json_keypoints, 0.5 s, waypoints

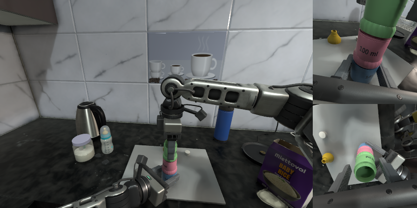R 448 -205 151, 0 0 -100, -91 41 0, 65. L 448 -208 41, 37 -90 -26, -93 -38 0, 52. Base. Camera 127 -33 440, 88 -34 -35, -36 -93 0
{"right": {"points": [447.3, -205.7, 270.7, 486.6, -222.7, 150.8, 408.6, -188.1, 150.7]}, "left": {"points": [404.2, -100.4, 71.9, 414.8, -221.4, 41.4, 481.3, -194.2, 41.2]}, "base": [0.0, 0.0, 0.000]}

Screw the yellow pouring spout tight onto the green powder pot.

{"right": {"points": [447.5, -205.9, 300.0, 489.6, -214.3, 180.0, 406.0, -197.0, 179.9]}, "left": {"points": [404.5, -100.6, 70.5, 419.7, -219.6, 39.4, 477.0, -196.1, 39.2]}}
